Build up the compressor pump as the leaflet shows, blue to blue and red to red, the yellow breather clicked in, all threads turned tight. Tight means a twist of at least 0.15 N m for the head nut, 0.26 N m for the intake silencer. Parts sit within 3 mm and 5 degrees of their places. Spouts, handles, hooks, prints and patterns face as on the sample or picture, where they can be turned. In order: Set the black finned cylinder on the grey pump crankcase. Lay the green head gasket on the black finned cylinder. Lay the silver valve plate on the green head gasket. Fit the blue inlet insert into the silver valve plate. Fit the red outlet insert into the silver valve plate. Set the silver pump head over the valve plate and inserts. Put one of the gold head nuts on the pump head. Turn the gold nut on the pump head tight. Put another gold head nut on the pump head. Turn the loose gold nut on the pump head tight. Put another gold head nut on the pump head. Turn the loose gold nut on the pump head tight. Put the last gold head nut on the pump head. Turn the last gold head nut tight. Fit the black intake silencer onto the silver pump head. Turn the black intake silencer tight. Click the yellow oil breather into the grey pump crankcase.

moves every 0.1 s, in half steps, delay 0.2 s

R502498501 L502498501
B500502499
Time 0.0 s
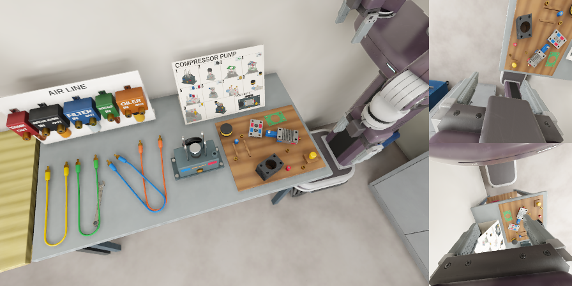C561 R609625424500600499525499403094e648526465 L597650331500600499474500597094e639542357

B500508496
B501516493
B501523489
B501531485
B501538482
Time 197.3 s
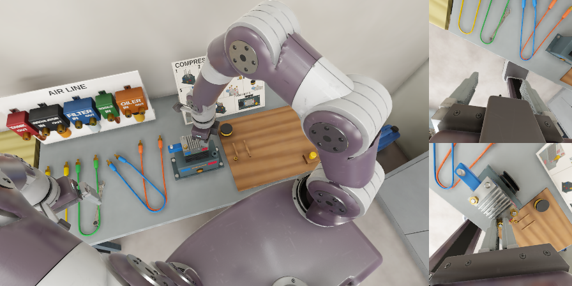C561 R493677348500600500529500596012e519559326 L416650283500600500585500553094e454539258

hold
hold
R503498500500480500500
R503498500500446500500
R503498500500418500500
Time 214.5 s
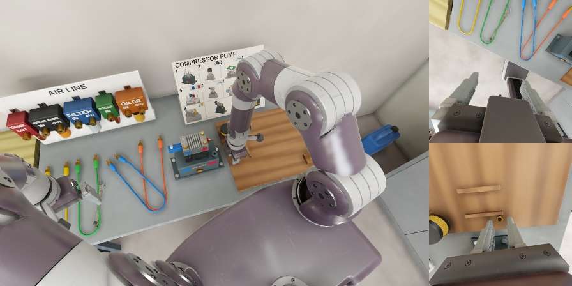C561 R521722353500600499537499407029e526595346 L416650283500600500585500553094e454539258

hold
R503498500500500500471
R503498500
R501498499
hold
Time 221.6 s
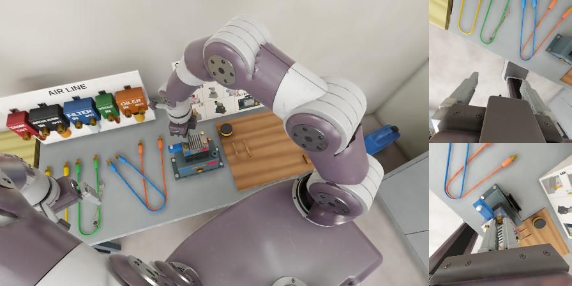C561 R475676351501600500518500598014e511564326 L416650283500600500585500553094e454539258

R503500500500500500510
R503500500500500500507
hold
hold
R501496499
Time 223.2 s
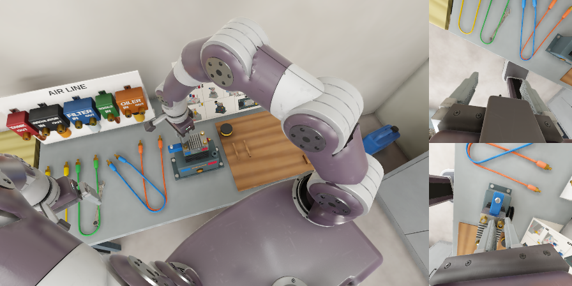C561 R473676351500600500425500566021e510565326 L416650283500600500585500553094e454539258

R501500499499388499500
R503500500499390501500
R503498500499390501500
R503498500500390500500
R501498499500390500500
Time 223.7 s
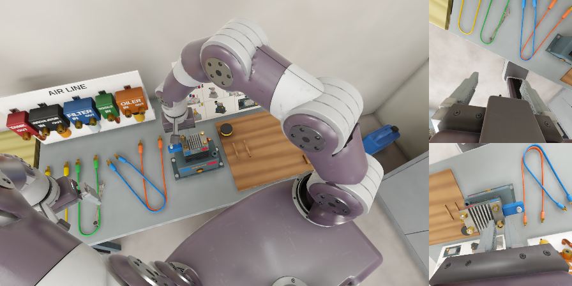C561 R473677351500600500405500468021e510565326 L415650283500600500585500553094e454539258

R503498497500388500500
R504498499500388500500
R503498500499390499500
R503498500499390499500
R501498499500388500500
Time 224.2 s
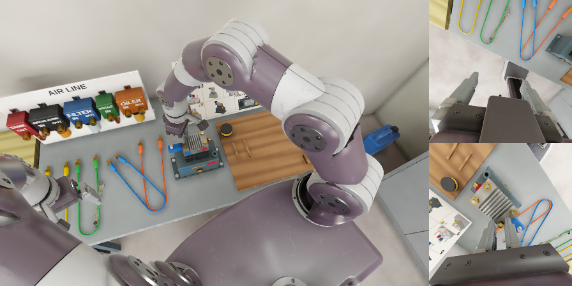C561 R473676351499600500480500402021e510565326 L416650283500600500585500553094e454539258

R501500499500390500500
R504498499500390500500
R504498499500392500500
R503498500499404501500
R503498500499422501500
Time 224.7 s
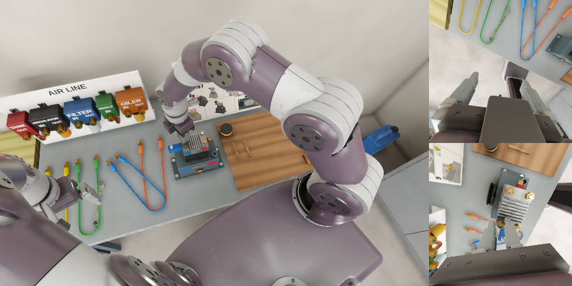C561 R473676351500600500575500434021e510565326 L416650283500600500585500553094e454539258

R503498500500456500500
hold
hold
R501498499500500500479
hold
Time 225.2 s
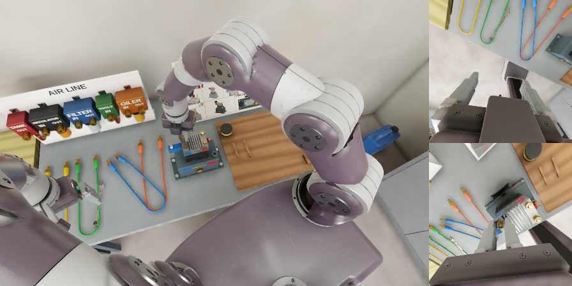C561 R473676352500600500599500484021e510565326 L416650283500600500585500553094e454539258

hold
hold
R501498499500506500500
R501500499500532500500
R501500499501562501500
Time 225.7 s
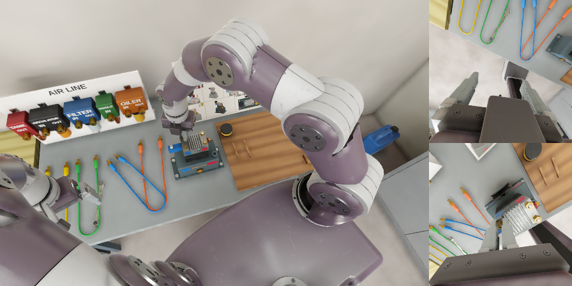C561 R473676351500600500599500484012e510565326 L416650283500600500585500553094e454539258

R501500499501588501500
R501500499500604500500
R501500499501610501500
R501500499501610501500
R501500499501610501500
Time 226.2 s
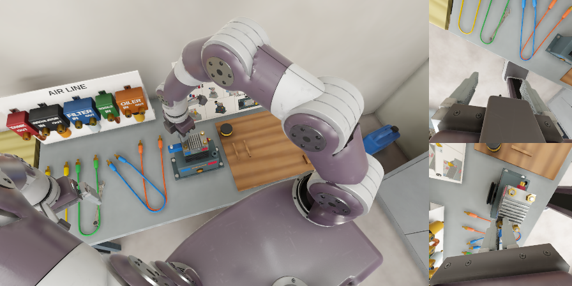C561 R473676351500600500563500423012e510565326 L416650283500600500585500553094e454539258

R501500499501612501500
R503500500503612500500
R503500500501610499500
R503500500501610501500
R503500500503610500500
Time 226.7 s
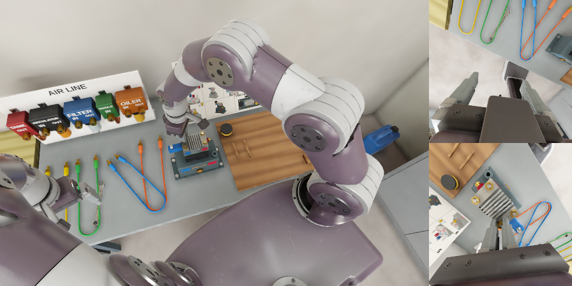C561 R473676351500600500465500406012e510565326 L416650283500600500585500553094e454539258

R503500500501612499500
R503500500501610501500
R503500500501612501500
R503500500501610499500
R503500500501610499500
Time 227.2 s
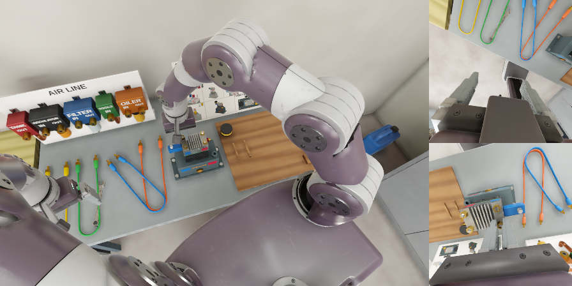C561 R473677351500600500401500483012e510565326 L415650283500600500585500553094e454539258

R503500500503612500500
R503500500503610500500
R503500500503612500500
R503500500503612500500
R503500500503608500500
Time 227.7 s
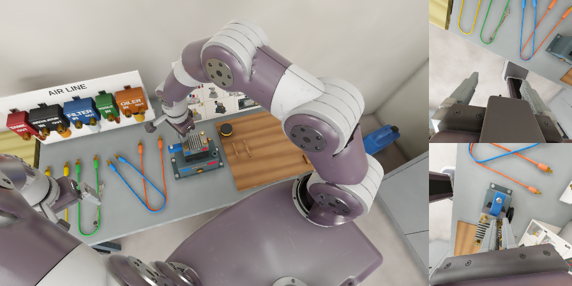C561 R473677351500600500436500577012e510566326 L416650283500600500585500553094e454539258

R503500500503596500500
R503500500500578500500
R503500500500544500500
R503500500501516499500
hold
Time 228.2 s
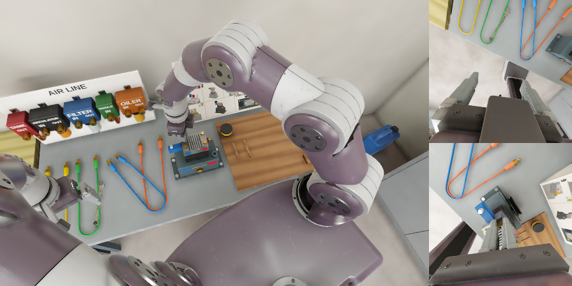C561 R473677351500600499517501599012e510566326 L416650283500600500585500553094e454539258

hold
R503500500500498500510
R503500500500498500508
R503498500500494500500
R504498499500464500500
